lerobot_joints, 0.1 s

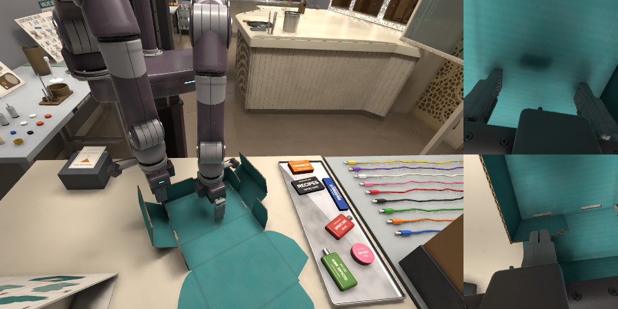R joints -10 40 37 95 1 9 -81, 390 -129 83, -1 0 -100, 100 2 -1, 0. L joints -26 68 15 81 0 16 -64, 437 8 15, 0 0 -100, -100 -1 0, 94. Torso joints 823. Base. Camera 819 -175 581, -65 42 -64, 50 86 6
{"right_j1.pos": -10.3, "right_j2.pos": 39.9, "right_j3.pos": 37.2, "right_j4.pos": 94.5, "right_j5.pos": 0.7, "right_j6.pos": 9.2, "right_j7.pos": -81.4, "right_grip.pos": 0, "left_j1.pos": -25.6, "left_j2.pos": 68.1, "left_j3.pos": 15.3, "left_j4.pos": 80.5, "left_j5.pos": 0.1, "left_j6.pos": 16.0, "left_j7.pos": -63.7, "left_grip.pos": 100, "t1.pos": 822.9, "forward.pos": 0.0, "left.pos": 0.0, "turn_left.pos": 0.0}

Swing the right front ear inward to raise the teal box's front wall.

{"right_j1.pos": -9.7, "right_j2.pos": 38.7, "right_j3.pos": 35.4, "right_j4.pos": 93.9, "right_j5.pos": -0.1, "right_j6.pos": 12.1, "right_j7.pos": -81.3, "right_grip.pos": 5, "left_j1.pos": -25.7, "left_j2.pos": 69.3, "left_j3.pos": 15.5, "left_j4.pos": 79.9, "left_j5.pos": -0.1, "left_j6.pos": 15.4, "left_j7.pos": -63.5, "left_grip.pos": 100, "t1.pos": 822.2, "forward.pos": 0.0, "left.pos": -0.1, "turn_left.pos": 0.0}
